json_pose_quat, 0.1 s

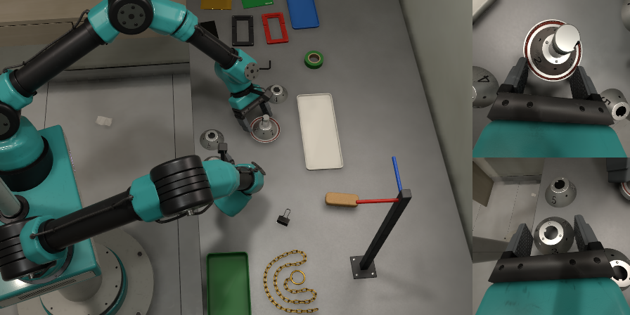R 546 -53 48, 2 86 -51, 100 -3 -1, 73. L 723 60 24, 23 -58 -78, -93 -37 0, 75. Camera 329 -843 1581, 16 45 -88, 94 -34 0
{"right": {"position": [0.546, -0.053, 0.048], "rotation": [0.345, -0.626, -0.604, -0.352], "gripper": 0.073}, "left": {"position": [0.723, 0.060, 0.024], "rotation": [0.185, 0.783, -0.528, 0.271], "gripper": 0.075}}

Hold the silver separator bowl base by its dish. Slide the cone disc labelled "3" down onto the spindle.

{"right": {"position": [0.571, -0.050, 0.083], "rotation": [0.359, -0.602, -0.628, -0.338], "gripper": 0.070}, "left": {"position": [0.723, 0.057, 0.018], "rotation": [0.184, 0.783, -0.529, 0.269], "gripper": 0.073}}
